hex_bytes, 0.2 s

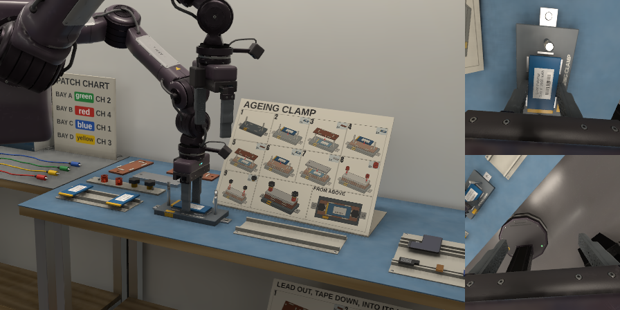R -30 253 1138, 0 100 0, 45 0 -90, 110. L -85 516 1404, 0 100 0, -40 0 -92, 43. Base. Camera 549, 1 27 96, 100 -4 0

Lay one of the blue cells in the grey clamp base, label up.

80080080080080080000080F7FE848800800800A74800800800
